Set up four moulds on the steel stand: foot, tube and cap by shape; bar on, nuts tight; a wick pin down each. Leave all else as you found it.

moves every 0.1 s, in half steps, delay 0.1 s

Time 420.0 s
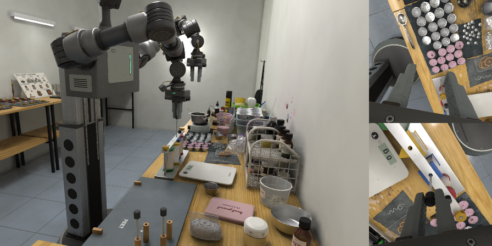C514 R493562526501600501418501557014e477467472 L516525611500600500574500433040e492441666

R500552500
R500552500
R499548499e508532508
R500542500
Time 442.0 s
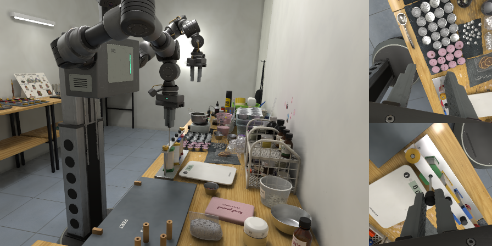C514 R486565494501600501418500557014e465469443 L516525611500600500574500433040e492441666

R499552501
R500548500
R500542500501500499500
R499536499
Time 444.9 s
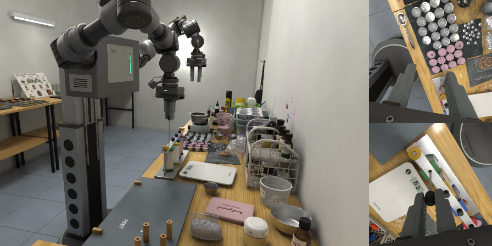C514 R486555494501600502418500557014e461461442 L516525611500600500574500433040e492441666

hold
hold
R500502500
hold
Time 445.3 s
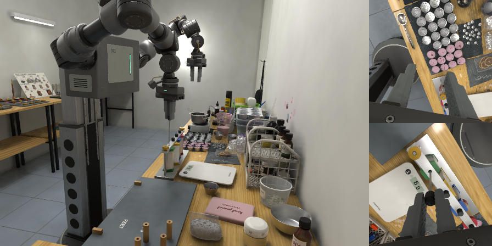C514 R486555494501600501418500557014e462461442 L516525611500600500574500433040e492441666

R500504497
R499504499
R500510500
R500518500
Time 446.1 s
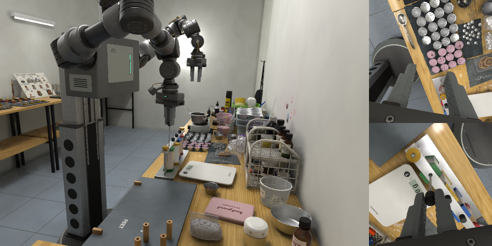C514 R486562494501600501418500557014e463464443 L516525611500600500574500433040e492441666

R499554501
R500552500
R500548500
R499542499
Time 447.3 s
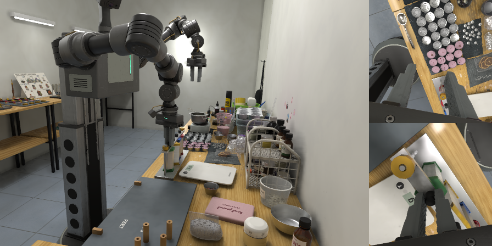C514 R486583494501600501418500557014e469481444 L516525611500600500574500433040e492441666

hold
R499500499500500500526
hold
hold
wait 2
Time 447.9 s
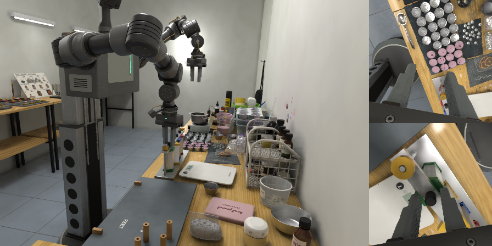C514 R486583494501600501418500557034e469481444 L516525611500600500574500433040e492441666

hold
R500488500
R500468500
R494442503
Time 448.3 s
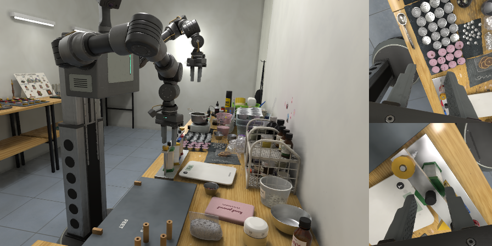C514 R486581493501600501418500557040e468481444 L516525611500600500574500433040e492441666

R483418506
R469402511e477420503
R453400516499500501500
R449414517
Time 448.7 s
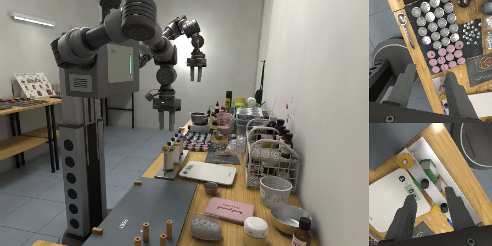C514 R480562495501600501418501557040e464465443 L516525611500600500574500433040e492441666

R458436514497500503500
R472462509
R486484503
R496496501
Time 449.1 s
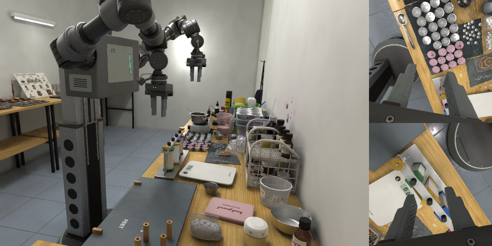C514 R474553497501600499418501557040e461457444 L516525611500600500574500433040e492441666

hold
hold
hold
hold
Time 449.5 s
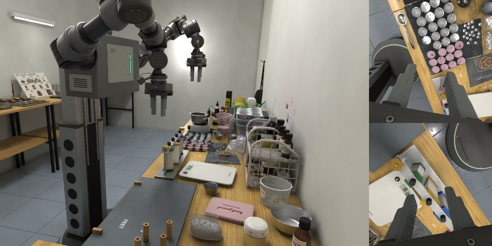C514 R474553498500600500418500557040e461457444 L516525611500600500574500433040e492441666

hold
hold
hold
hold
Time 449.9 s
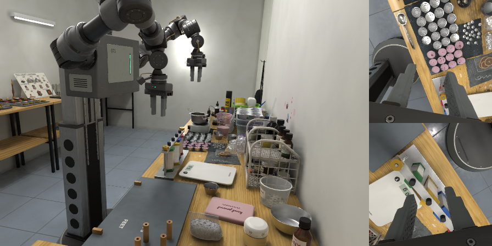C514 R474553498500600500418500557040e461457444 L516525611500600500574500433040e492441666

done
